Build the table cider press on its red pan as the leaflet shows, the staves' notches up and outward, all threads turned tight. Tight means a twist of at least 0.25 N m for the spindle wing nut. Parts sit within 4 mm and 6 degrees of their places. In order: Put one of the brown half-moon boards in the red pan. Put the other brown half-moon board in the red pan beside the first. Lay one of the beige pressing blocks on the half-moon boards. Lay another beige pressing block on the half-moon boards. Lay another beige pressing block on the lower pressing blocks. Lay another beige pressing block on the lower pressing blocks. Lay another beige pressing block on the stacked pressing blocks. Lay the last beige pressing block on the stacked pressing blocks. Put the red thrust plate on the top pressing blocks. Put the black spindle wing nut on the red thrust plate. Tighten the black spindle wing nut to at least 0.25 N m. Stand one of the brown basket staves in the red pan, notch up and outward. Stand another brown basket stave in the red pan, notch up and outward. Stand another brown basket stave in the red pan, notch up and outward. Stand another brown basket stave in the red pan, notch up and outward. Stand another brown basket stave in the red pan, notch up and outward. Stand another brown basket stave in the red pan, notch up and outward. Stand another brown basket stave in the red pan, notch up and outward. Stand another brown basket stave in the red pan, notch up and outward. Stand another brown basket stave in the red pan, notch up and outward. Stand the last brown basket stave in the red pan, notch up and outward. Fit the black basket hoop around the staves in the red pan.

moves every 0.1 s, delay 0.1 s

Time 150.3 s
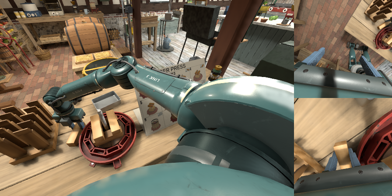C543 R413626331499600500600501504034e484546331 L382516216500600500569500573110e420480154 E454543

R500474500
R500460500
R503453500500502500500
R509449502500508500500
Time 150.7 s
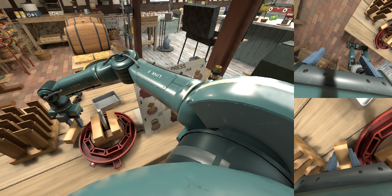C543 R413614331499600500600501504034e486537334 L382516216500600500569500573110e420480154 E454543

R517450502500514500500
R527455503500520500500
R533460503500526499500
R539465504499531499500e536472515
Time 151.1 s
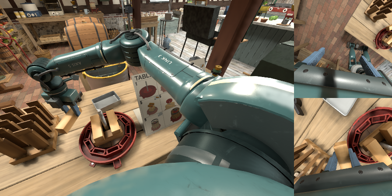C543 R422593332499600501598502480034e498525340 L382516216500600500569500573110e420480154 E454543

R542471504499533499500
R543477504500534499500
R543482504500534499500
R543486504500534499500
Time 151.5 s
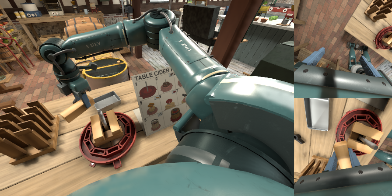C543 R439582334499600501577501436034e515516346 L382517216500600500569500573110e420480154 E454543

R541493504500533499500
R529510502499524500500
R517527501499514500500e513508504
R507530501500506499500e501507502
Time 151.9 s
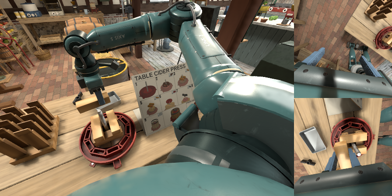C543 R454582335499600500546500411034e527516348 L382516216500600500569500573110e420480154 E454543

R502523501
R500512499
R500504500500500501500
R500500500
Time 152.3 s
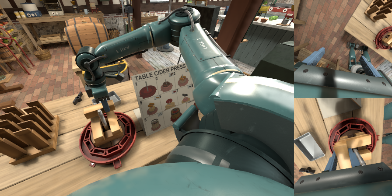C543 R455591335500600500543500410034e527518349 L382516216500600500569500573110e420480154 E454543

hold
hold
R502506495
R503512491500499500500
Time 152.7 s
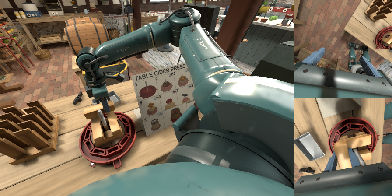C543 R455591335500600500542500409034e527519349 L382516216500600500569500573110e420480154 E454543

R503514494
R501512498
R500507500
hold
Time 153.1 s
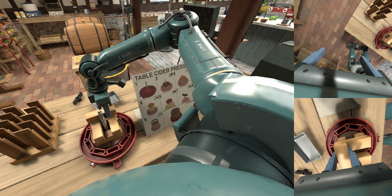C543 R456596333499600500543500410034e527521349 L382516216500600500569500573110e420480154 E454543

hold
R501502500500500499511
hold
hold
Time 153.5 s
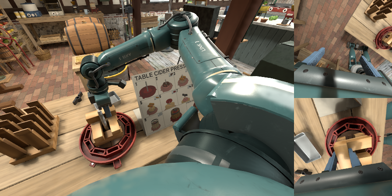C543 R456597333500600500543500410044e526521349 L382516216500600500569500573110e420480154 E454543

hold
hold
hold
R499487500
R499473501
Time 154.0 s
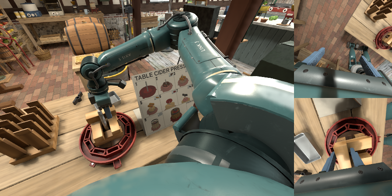C543 R456596333500600500543500410045e526520349 L382516216500600500569500573110e420480154 E454543

R500459502500498501500
R501450504499496502509
R502446508498494503500e514481495
R502447512498493504500
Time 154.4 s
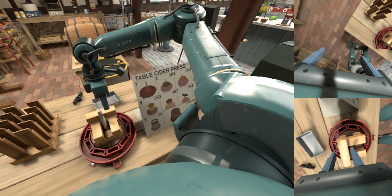C543 R456578334498600499547500412051e532513348 L382516216500600500569500573110e420480154 E454543

R502449516497492505500
R503454517497491505500
R503468514497491504500
R501482509497493503500
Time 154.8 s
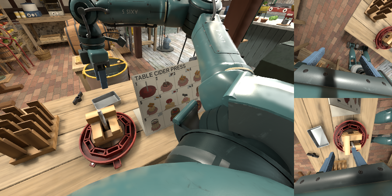C543 R458557340491599494558501418054e538510347 L382516216500600500569500573110e420480154 E454543

R500493504
hold
R500500500
hold
hold
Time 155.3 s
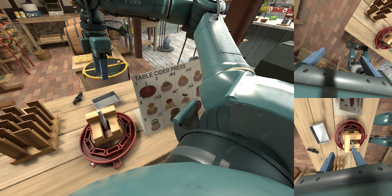C543 R458554342489599492561500421054e538510347 L382516216500600500569500573110e420480154 E454543

B500500495
B500500485
B500500473
B499500463
B499501454
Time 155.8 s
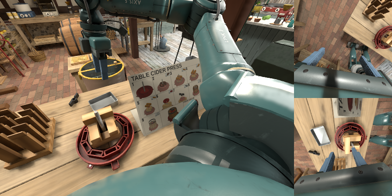C543 R458554342489599492561500421054e540510346 L382516216500600500569500573110e419480156 E454543

B499501445
B500500437
B500500431
B499501426
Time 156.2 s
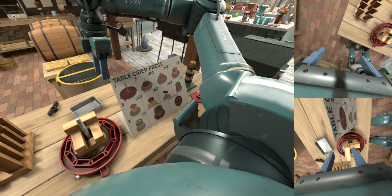C543 R458554342489599492561500421054e541510346 L382516216500600500569500573110e418480157 E454543

B499501422
B499500420
B499500420
B499501421
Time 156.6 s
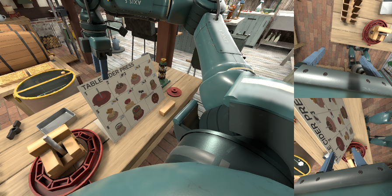C543 R458554342489599492561500421054e542510346 L382516216500600500569500573110e418480157 E454543

B499501423
B499500428
B499500433
B500501439
